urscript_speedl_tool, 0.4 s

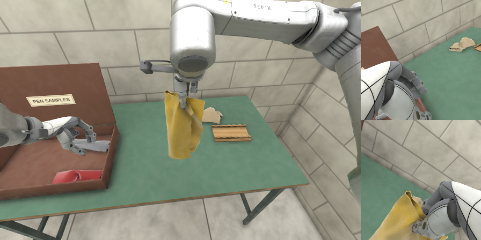R 10 297 389, 0 100 0, 6 0 100, 0, tips 17 41 135, 25 54 136, 9 53 136, -11 46 60. L -305 417 320, 26 96 -1, -5 0 -100, 34, tips 14 -25 134, 26 -76 135, 7 -76 135, -11 -43 71. Base. Camera 1510, 0 69 73, 100 0 0

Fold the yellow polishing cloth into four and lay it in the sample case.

speedl(in_tool([-0.003, 0.000, 0.000, 0.00, 0.00, 0.00]), a=5) # right
rq_move(255) # right
set_thumb([0.000, 0.000, 0.000]) # right
set_index([0.000, 0.000, 0.000]) # right
set_middle([0.000, 0.000, 0.000]) # right
set_ring([0.000, 0.000, 0.000]) # right
speedl(in_tool([0.003, 0.000, 0.000, 0.00, 0.00, 0.00]), a=5) # left
rq_move(170) # left
set_thumb([0.000, 0.000, 0.000]) # left
set_index([0.000, 0.000, 0.000]) # left
set_middle([0.000, 0.000, 0.000]) # left
set_ring([0.000, 0.000, 0.000]) # left
set_base([0.004, 0.014, 0.022])
